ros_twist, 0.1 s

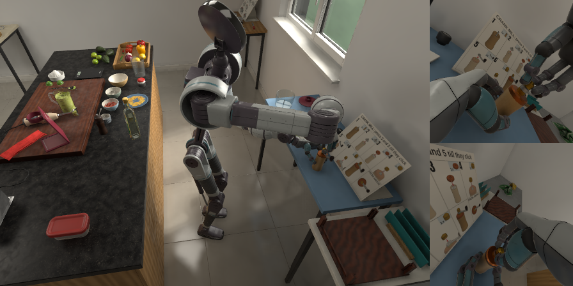R 650 -6 1018, -1 -1 -100, 29 -96 1, 13, tips 20 37 153, 34 70 154, 9 71 155. L 647 2 912, 41 -88 -26, -91 -42 1, 45, tips 22 -23 153, 33 -88 154, 9 -89 154. Base. Camera 217 -1126 2036, -12 71 -69, 99 17 0

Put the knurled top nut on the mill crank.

right_twist: {linear: {x: 0.002, y: 0.005, z: -0.004}, angular: {x: 0.08, y: 0.04, z: 2.05}}
right_gripper: {position: 0.018}
right_thumb: {thumb_x: 0.000, thumb_y: -0.032, thumb_z: -0.001}
right_index: {index_x: 0.000, index_y: 0.031, index_z: -0.002}
right_middle: {middle_x: 0.000, middle_y: 0.041, middle_z: -0.003}
left_twist: {linear: {x: 0.000, y: 0.000, z: 0.000}, angular: {x: 0.00, y: 0.00, z: 0.00}}
left_gripper: {position: 0.030}
left_thumb: {thumb_x: 0.000, thumb_y: 0.000, thumb_z: 0.000}
left_index: {index_x: 0.000, index_y: 0.000, index_z: 0.000}
left_middle: {middle_x: 0.000, middle_y: 0.000, middle_z: 0.000}
cmd_vel: {linear: {x: 0.000, y: 0.000}, angular: {z: 0.00}}
